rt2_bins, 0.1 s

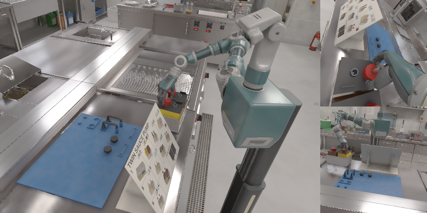R 275 -421 176, -1 0 -100, 78 63 -1, 61, tips 15 9 124, 24 85 126, 6 85 126, -10 40 66, -22 39 59. Base. Camera 475 683 892, -12 -82 -57, -99 9 8

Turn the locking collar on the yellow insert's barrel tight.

0 128 127 128 128 128 169 93 128 128 128 128 128 128 128 128 128 128 128 128 128 128 128 128 128 128
